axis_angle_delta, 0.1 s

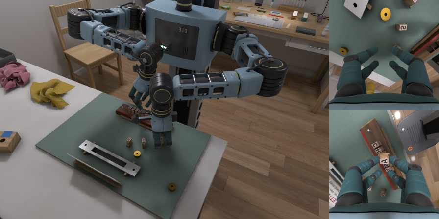R 357 -21 101, 3 -18 -98, -88 46 -11, 15, tips 18 -15 131, 19 16 131, -19 15 131, -19 -15 131. L 482 136 87, -2 1 -100, -81 -59 1, 25, tips 19 21 131, 19 -20 131, -19 -20 131, -19 20 131. Base. Camera 915 352 659, -67 -32 -66, -46 89 4

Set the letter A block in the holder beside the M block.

right position: 0.2 7.3 -0.5; rotation: -0.15 -0.07 0.99 22.0; gripper: 0.0; thumb: 0.1 0.2 0.0; index: 0.0 -0.4 -0.1; middle: 0.0 0.0 -0.1; ring: 0.0 0.0 0.0
left position: 0.8 0.7 0.0; rotation: -0.26 -0.37 0.89 2.8; gripper: 2.5; thumb: 0.0 0.0 0.0; index: 0.0 0.0 0.0; middle: 0.0 0.0 0.0; ring: 0.0 0.0 0.0
base: 0.0 0.0 0.0
